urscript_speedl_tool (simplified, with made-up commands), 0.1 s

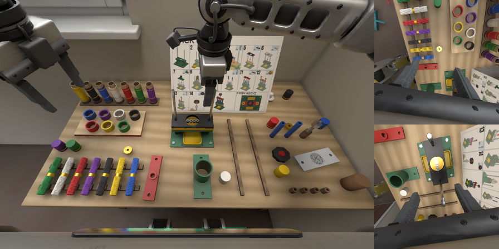R 53 296 320, -1 100 1, -2 -1 100, 71. L -261 226 239, 0 100 0, 34 0 94, 69. Base. Head 0 55. Camera 536, 0 82 57, 100 0 0

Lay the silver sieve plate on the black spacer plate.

right: speedl(in_tool([-0.204, -0.059, -0.089, 0.03, 0.01, -0.07]), a=5)
right: rq_move(89)
left: speedl(in_tool([0.000, 0.000, 0.000, 0.00, 0.00, 0.00]), a=5)
left: rq_move(94)
set_base([0.000, 0.000, 0.00])
set_head([0.00, 0.00])
